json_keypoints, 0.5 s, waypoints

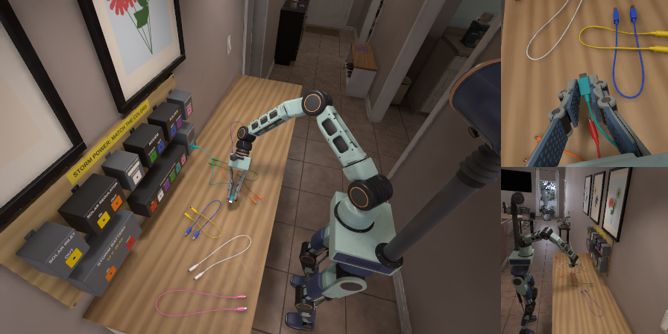R 530 -50 90, 1 70 -71, 100 1 2, 16. Base. Camera 335 625 992, 13 -69 -71, -97 -25 7
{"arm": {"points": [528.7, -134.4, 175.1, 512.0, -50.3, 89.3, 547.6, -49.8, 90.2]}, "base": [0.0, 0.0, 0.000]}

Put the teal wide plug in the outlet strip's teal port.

{"arm": {"points": [538.2, -130.0, 202.2, 575.2, -50.9, 119.4, 592.6, -60.7, 120.2]}, "base": [0.2, -0.1, 0.000]}
